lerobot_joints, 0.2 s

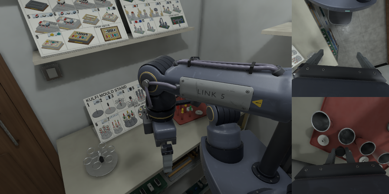R joints 90 56 -42 30 42 80 -71, -48 -823 91, 1 -1 -100, 63 78 0, 30. L joints -41 20 0 86 -15 88 43, 376 24 376, 0 0 -100, 0 100 0, 110. Torso joints 586. Base. Camera 424 317 727, -5 -86 -51, -99 11 -9
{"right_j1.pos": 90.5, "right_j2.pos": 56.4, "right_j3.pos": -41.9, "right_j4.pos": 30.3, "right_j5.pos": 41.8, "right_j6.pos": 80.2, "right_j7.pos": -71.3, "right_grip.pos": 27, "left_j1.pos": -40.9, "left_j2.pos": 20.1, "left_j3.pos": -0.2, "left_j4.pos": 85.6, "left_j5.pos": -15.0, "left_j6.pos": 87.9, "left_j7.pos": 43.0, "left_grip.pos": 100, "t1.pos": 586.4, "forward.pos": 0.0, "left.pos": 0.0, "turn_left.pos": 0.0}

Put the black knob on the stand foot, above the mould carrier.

{"right_j1.pos": 80.6, "right_j2.pos": 45.7, "right_j3.pos": -44.5, "right_j4.pos": 46.2, "right_j5.pos": 38.1, "right_j6.pos": 77.8, "right_j7.pos": -73.0, "right_grip.pos": 0, "left_j1.pos": -40.8, "left_j2.pos": 20.1, "left_j3.pos": -0.2, "left_j4.pos": 85.7, "left_j5.pos": -15.0, "left_j6.pos": 87.7, "left_j7.pos": 43.0, "left_grip.pos": 100, "t1.pos": 587.5, "forward.pos": 0.0, "left.pos": 0.0, "turn_left.pos": 0.0}
